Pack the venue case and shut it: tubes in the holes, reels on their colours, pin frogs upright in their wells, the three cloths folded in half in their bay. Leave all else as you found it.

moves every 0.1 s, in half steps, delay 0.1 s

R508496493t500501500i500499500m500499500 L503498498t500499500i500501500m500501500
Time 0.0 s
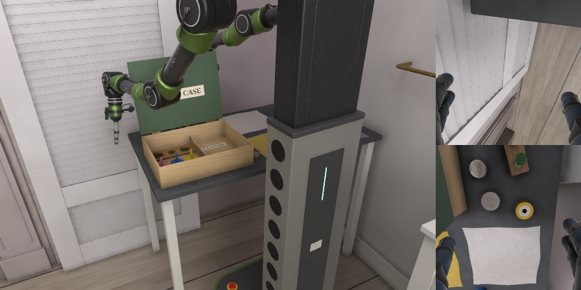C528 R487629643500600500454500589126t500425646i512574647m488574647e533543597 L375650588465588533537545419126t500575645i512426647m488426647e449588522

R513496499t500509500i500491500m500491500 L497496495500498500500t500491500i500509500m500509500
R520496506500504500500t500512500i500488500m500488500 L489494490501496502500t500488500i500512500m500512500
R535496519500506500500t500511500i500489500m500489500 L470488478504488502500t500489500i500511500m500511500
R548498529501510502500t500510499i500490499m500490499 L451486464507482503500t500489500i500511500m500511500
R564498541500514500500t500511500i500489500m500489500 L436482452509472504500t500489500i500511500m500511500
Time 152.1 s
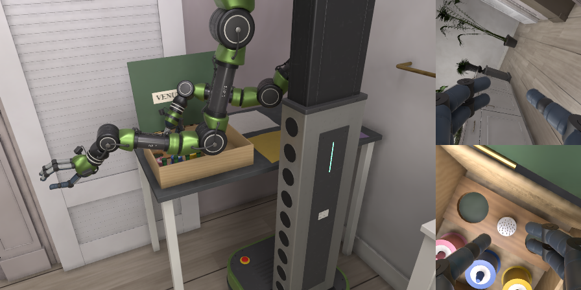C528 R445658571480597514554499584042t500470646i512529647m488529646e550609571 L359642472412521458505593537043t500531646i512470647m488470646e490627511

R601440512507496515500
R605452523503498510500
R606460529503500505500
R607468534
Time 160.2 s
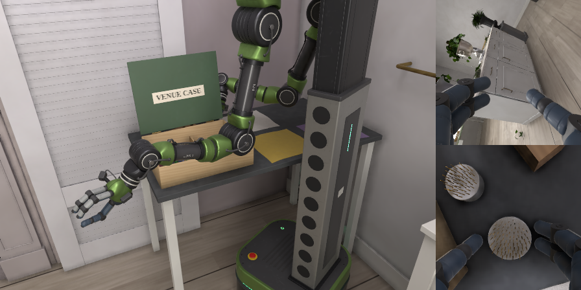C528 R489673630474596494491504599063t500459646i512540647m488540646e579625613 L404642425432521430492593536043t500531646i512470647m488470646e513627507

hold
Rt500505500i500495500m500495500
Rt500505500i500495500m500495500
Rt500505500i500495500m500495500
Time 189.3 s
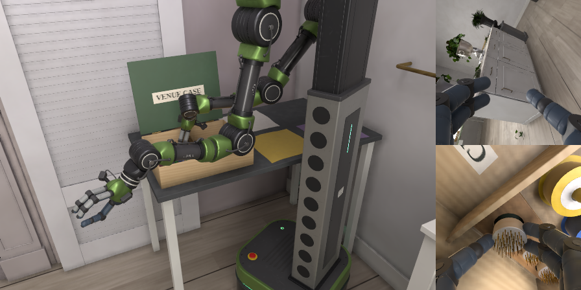C528 R456667578475597508483504401033t500475645i512525646m488524646e550609583 L404642425432521430492593536043t500531646i512470647m488470647e513627508

R503498501
R503500501
R503504501
R503506501
R503508501
R503506501
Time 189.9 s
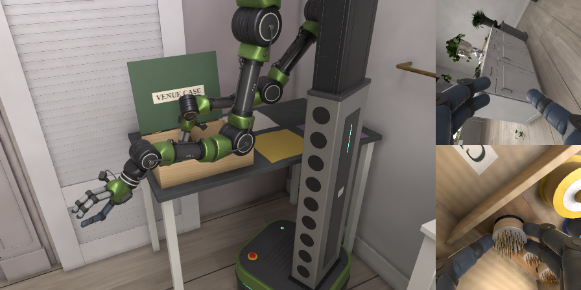C528 R456668578475597508483504401033t500475645i512525646m488524646e550609583 L404642425432521430492593536043t500531646i512470647m488470646e513627508

R502504499
hold
R502500499
hold
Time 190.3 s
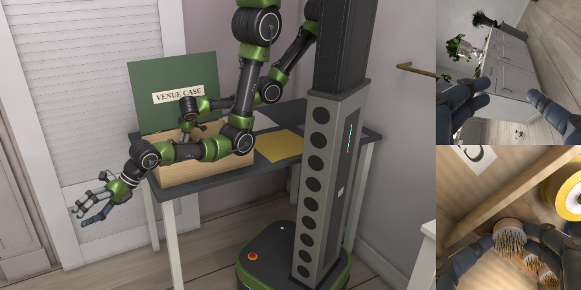C528 R456669578475597508483504401033t500475645i512525646m488524646e549609583 L404642425432521430492593536043t500531646i512470647m488470647e513627508

hold
hold
R503500501
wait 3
Rt500510497i500491498m500491497
Rt500501500i500499500m500499500
Rt500499500i500502500m500501500
Rt500498500i500503500m500503500
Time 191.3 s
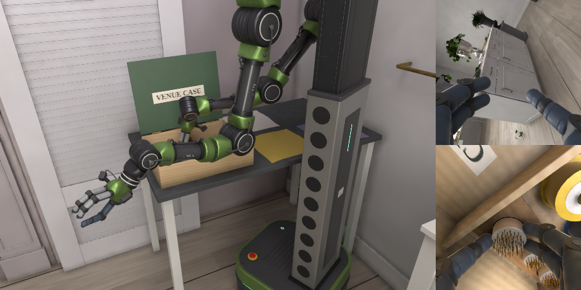C528 R456669578475597508483504401035t500473646i512525646m488525647e549609583 L404642425432521430492593536043t500531646i512470647m488470647e513627508

R504500500t500498500i500504500m500503500
hold
Rt500499500
R503500501i500503501
Ri500504501
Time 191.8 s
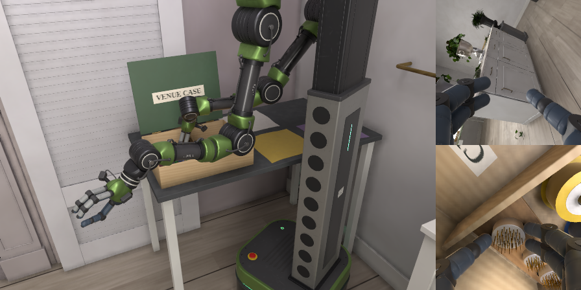C528 R456669579475597508483504401040t500471646i512527646m488528647e549609583 L404642425432521430492593536043t500531646i512470647m488470646e513627508

hold
hold
Rt500498500i500507501m500503500
Rt500497500i500508501
Ri500508502
Ri500508502
hold
Ri500507501
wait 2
R502498499 L503494501
R502490499e500488500 L503486501e499486498
R502474499e500472500 L503470501e499472498
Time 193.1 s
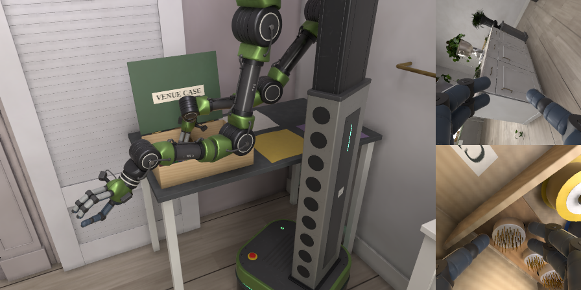C528 R456669579475597508483504401046t500468646i512532646m488531647e549609583 L404642425432521430492593536043t500531646i512470647m488470647e513627508

R503456501i500501501e500458500 L502454499e499456498
R503440501i500495500e500450500 L504440500e496450498
R504438500i500494499e500450500 L504438500e496448498
R503440501e500448500 L503442501e496448498
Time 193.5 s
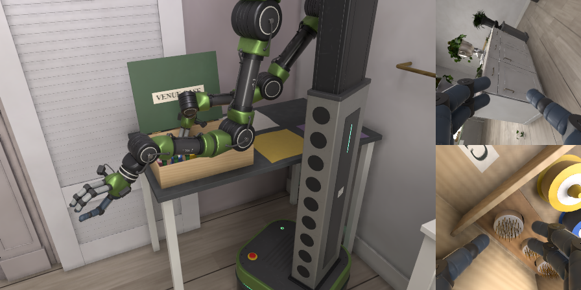C528 R456663578475597508484504401048t500468646i512536648m488531647e550604583 L404636425432521430492593536043t500531646i512470647m488470646e513622507

R503446501e499448498 L502446499e496448498
R503448501e499448498 L502446499e497448499
R503448501e499448498 L503446501e499448498
R503448501e499448498 L503446501e499448498
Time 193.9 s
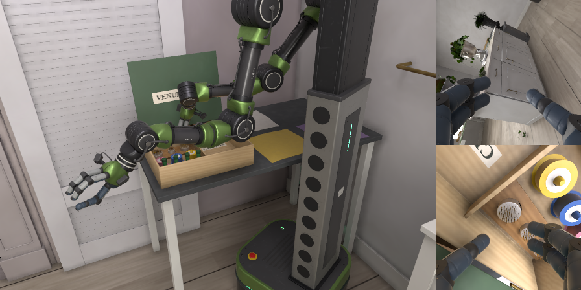C528 R456653579475597508484504401046t500468646i512531646m488531647e550595583 L404626425432522430492593536043t500531646i512470647m488470646e513613507

R503448501e499448498 L503448501e499448498
R503450501e499448498 L503450501e499448498
R502450499e499448498 L503450501e499448498
R502450499e499448498 L503450501e499448498
